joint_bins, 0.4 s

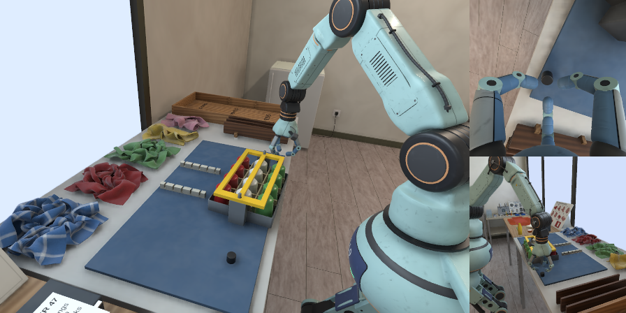R joints 52 40 98 11 38 -55, 303 -414 847, 0 1 -100, 100 -8 0, 34, tips 0 -25 133, 21 13 132, -22 13 132. Torso joints 271. Base. Camera 265 562 1331, 20 -86 -47, -96 -26 8

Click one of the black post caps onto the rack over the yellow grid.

128 132 126 129 126 127 61 128 128 128 128 128 128 128 128 128 128 128 128 128
